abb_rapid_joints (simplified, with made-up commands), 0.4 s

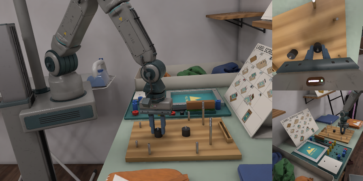R joints 51 39 6 116 -8 26 -97, 371 -325 844, 0 0 -100, -85 53 0, 27. Torso joints 543. Base. Camera 148 -1045 1256, 20 93 -32, 96 -25 -10
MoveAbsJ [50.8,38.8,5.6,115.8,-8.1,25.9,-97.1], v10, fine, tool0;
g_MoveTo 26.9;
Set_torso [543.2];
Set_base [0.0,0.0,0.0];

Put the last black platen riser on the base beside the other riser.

MoveAbsJ [50.9,39.0,5.6,116.0,-8.3,25.5,-97.2], v10, fine, tool0;
g_MoveTo 0.0;
Set_torso [542.2];
